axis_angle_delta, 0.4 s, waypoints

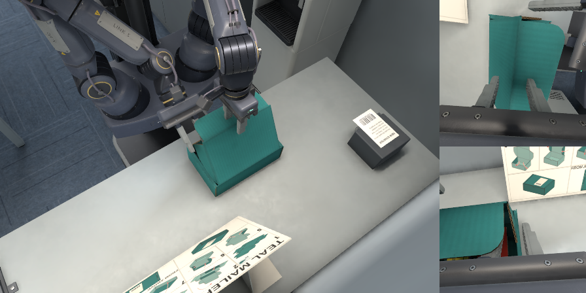R 426 -71 912, 80 -2 -61, -3 -100 -2, 30. L 452 25 971, 5 0 -100, -100 0 -5, 44. Base. Camera 814 -271 1689, -40 28 -88, 56 83 1

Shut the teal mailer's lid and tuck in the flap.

right position: -1.9 -4.8 2.7; rotation: 0.25 0.89 0.39 15.5; gripper: 3.0
left position: -0.2 -0.1 -0.3; rotation: 0.07 -0.80 0.59 0.4; gripper: 4.4
base: 0.0 -0.1 0.0
